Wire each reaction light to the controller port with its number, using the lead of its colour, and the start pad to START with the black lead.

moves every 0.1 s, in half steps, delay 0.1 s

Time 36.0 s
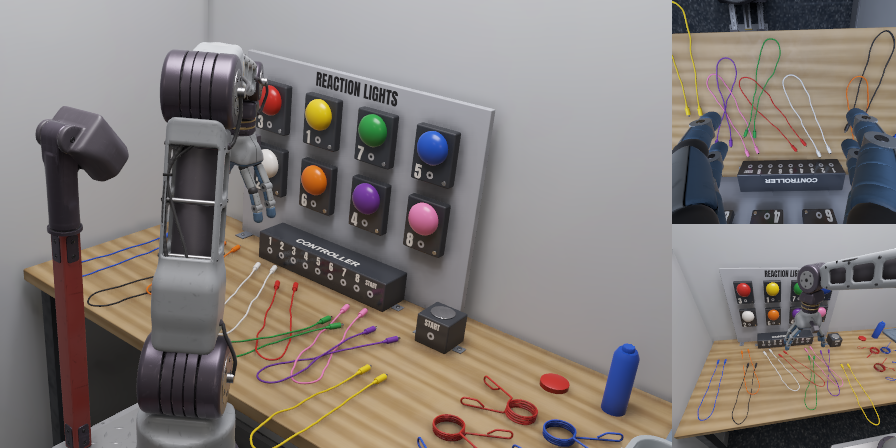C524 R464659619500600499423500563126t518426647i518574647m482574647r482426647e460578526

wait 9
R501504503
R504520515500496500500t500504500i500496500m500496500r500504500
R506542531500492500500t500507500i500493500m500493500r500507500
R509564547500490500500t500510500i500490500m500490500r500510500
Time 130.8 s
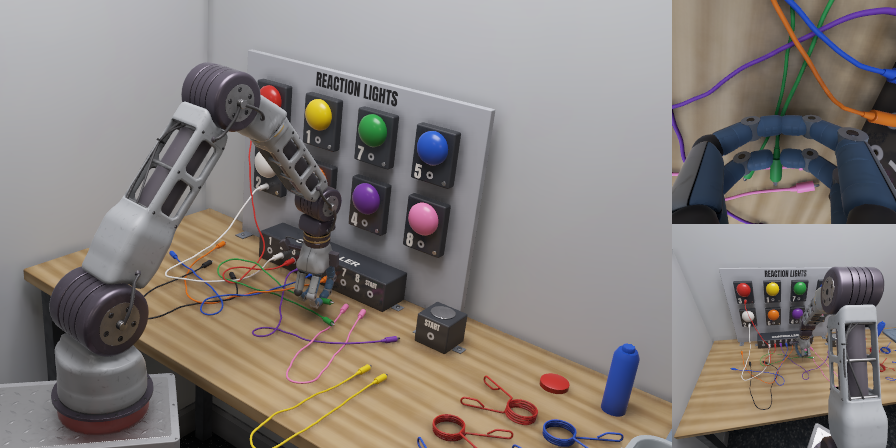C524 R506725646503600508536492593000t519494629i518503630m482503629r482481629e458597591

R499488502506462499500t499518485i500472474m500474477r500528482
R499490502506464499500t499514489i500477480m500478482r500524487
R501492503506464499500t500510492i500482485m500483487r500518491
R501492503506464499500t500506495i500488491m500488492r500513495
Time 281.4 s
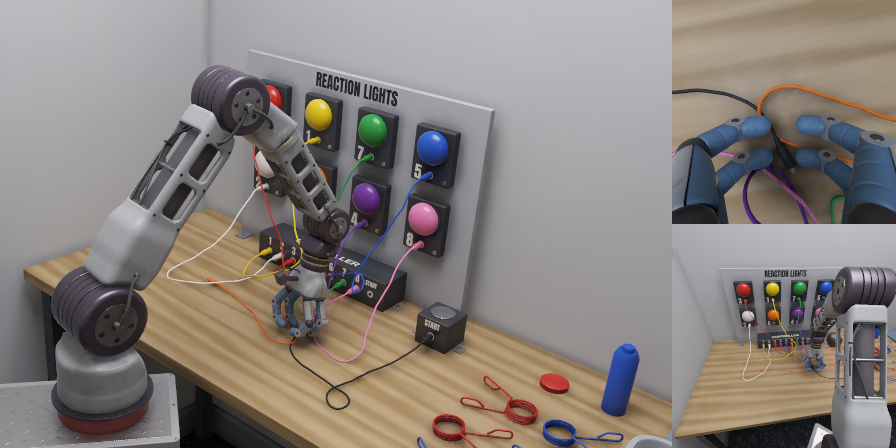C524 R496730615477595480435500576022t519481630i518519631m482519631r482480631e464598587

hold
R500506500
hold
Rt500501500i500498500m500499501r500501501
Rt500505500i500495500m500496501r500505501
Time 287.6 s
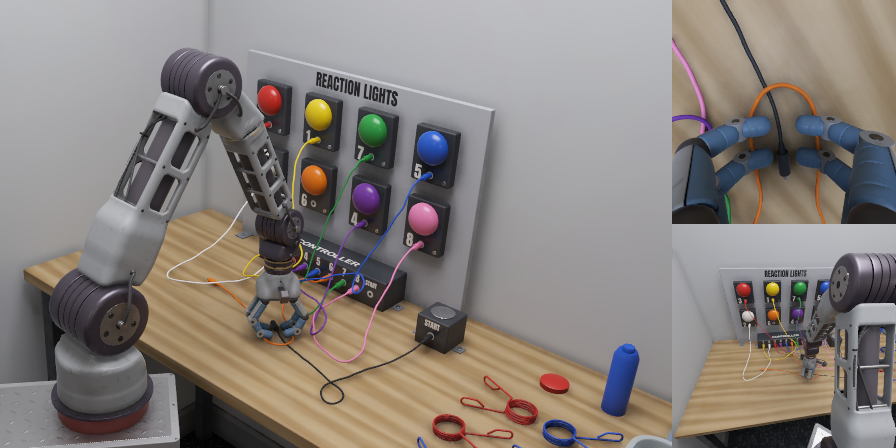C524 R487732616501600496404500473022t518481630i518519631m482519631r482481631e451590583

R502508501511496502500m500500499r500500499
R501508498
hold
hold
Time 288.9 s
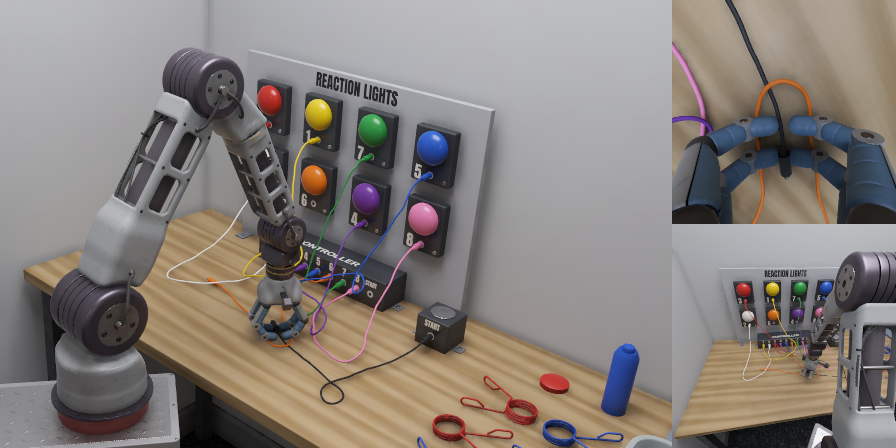C524 R487733616500600501404501472008t518488631i518512630m482512631r482487631e452589582

Rt500504500
Rt500504500i500495500
Rt500503500
Rt500503500i500495500
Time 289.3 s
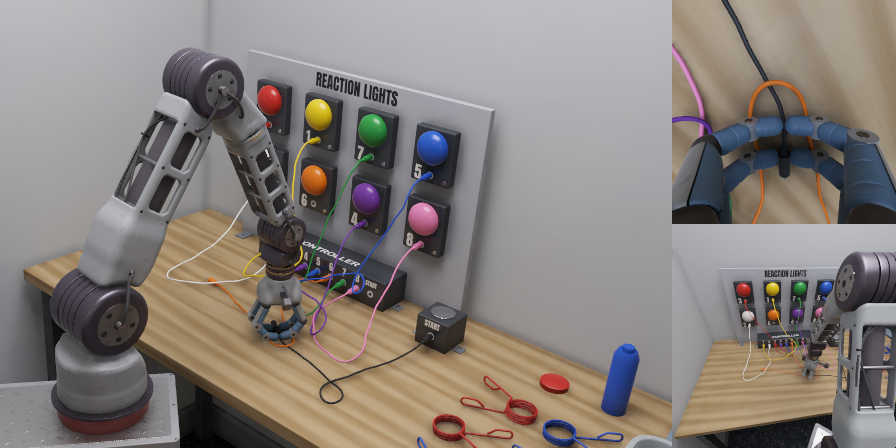C524 R487733616500600501404500472000t518492630i518509630m482513630r482486630e452589582

Rt500504500i500500501
hold
Rt500502498i500494497m500494497r500505498
Rt500510492i500481488m500481489r500518490
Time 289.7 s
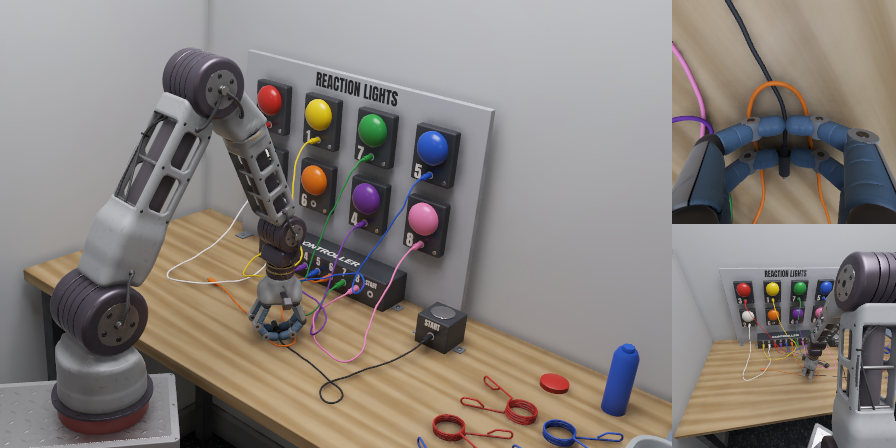C524 R487733616500600501404501472000t518494631i518510631m482514631r482486630e452589582

Rt500517485i500471477m500472479r500527480
R498504499t500520483i500470474m500471476r500530476
R499496497m500472477
R502486494i500471475m500472478
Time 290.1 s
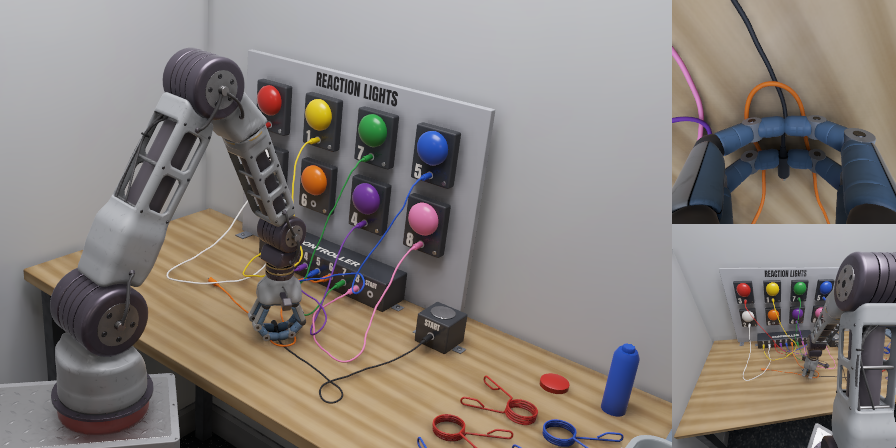C524 R487733616500600501404500472000t518495629i518507629m482510628r482488629e452589581

R502478489
R502474489
R502482494
hold
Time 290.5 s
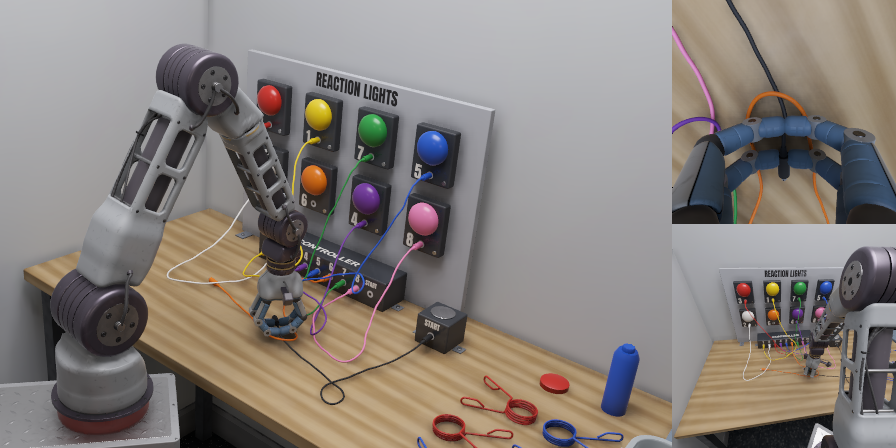C524 R487728614500600501404500472000t518495629i518507629m482510628r482488629e449587578

R500498500
hold
hold
Rt500519485
R501496498500502500500
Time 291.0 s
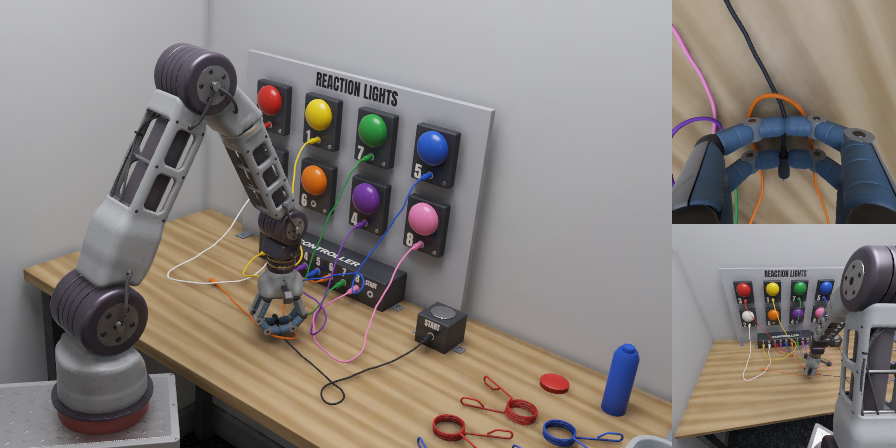C524 R487728614500600500404500472000t518495629i518507629m482510628r482488629e449587578

R507482493498510503500
R520466485498520506500
R535460473499528509500t500519484i500471475
R550460466499534509500
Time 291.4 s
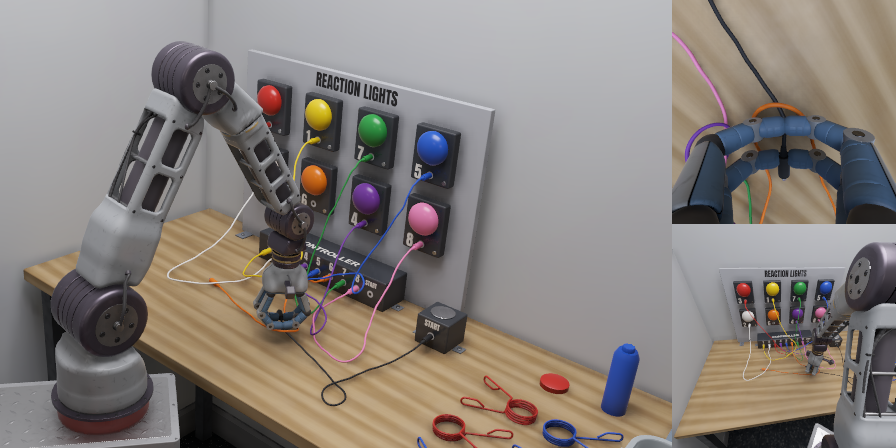C524 R491722611496600500401496484000t518496629i518506629m482510628r482489629e449585574

R558466469498536511500
R558472479499536512500
R557480498500536510500
R555486516500536510500i500470474
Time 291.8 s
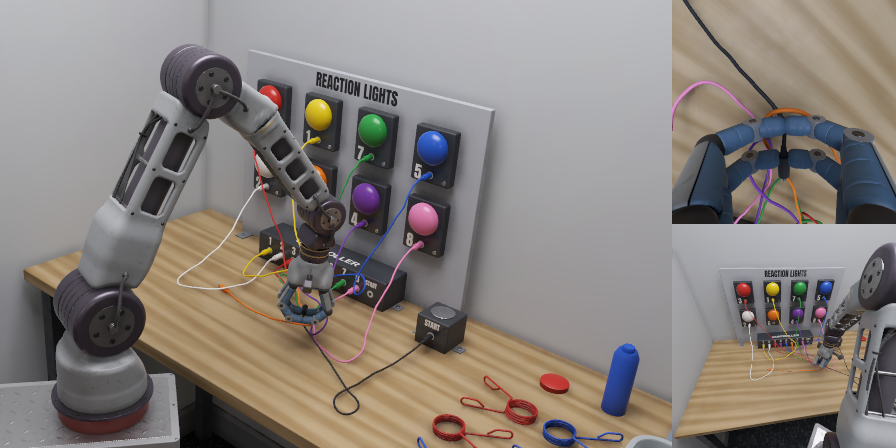C524 R503716607489599502401489511000t518496629i518507629m482510628r482489629e454587570

R553496536502536511500
R552500551503536509500
R552506562503536509500
R550508568503536509500
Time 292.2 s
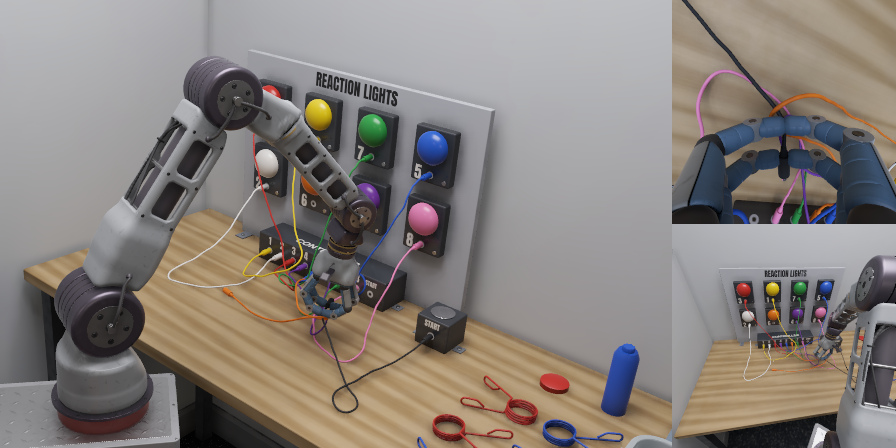C524 R514716617482598507409481536000t518496629i518506629m482510628r482489629e464593575

R548518572506534509500
R543526571507532507500
R534534567505526506500
R527536560504520505500
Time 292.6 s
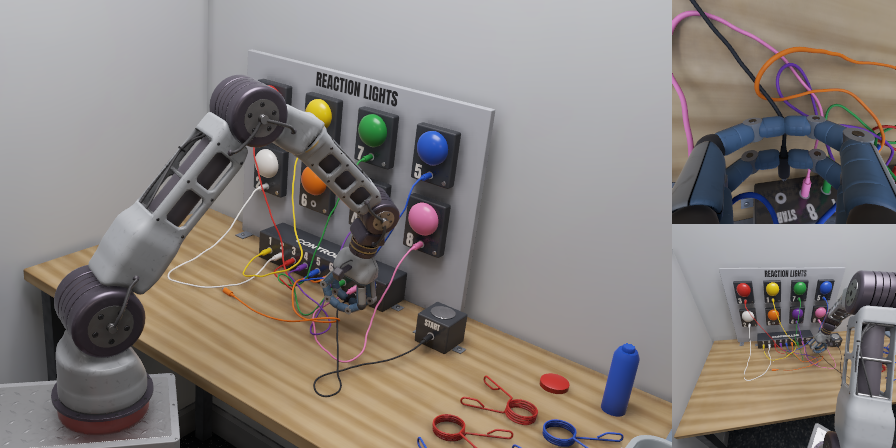C524 R523721632479597514420474555000t518496629i518506629m482510628r482489629e473602583

R519534550503514502500
R514528536502510501500
R508514520503506499500
hold
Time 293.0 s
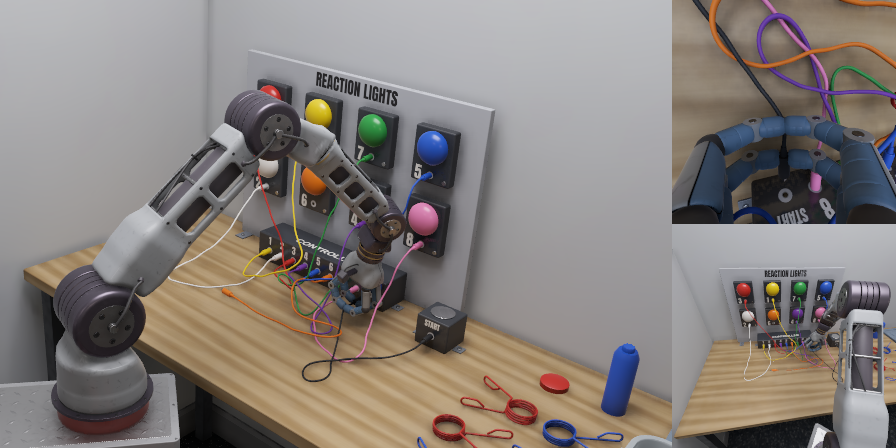C524 R526726640478596517425472560000t518496629i518506629m482510628r482489629e478608587

hold
hold
R508502510
R514504522
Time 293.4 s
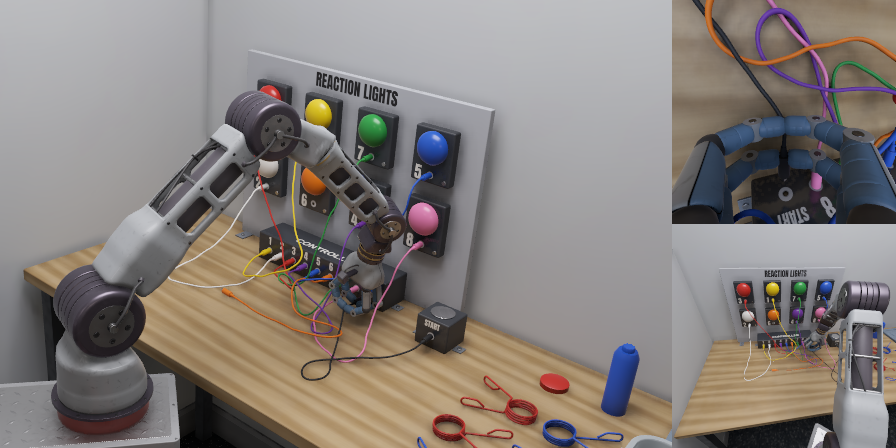C524 R527726641479596518425472560000t518496629i518506629m482510628r482489629e478608588

R515504525
R515500520
R511500515
R511500512
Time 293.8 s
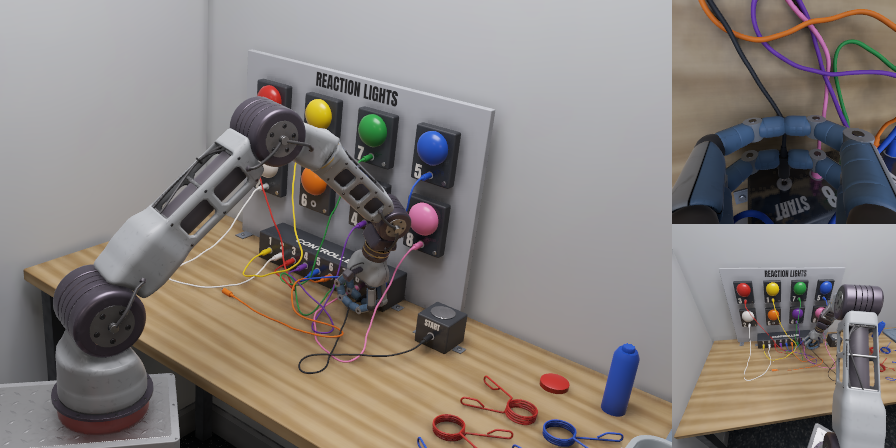C524 R530727645479596518425472560000t518496629i518506629m482510628r482489629e480612590

R511500512
R513500516
R513500516
R513500516
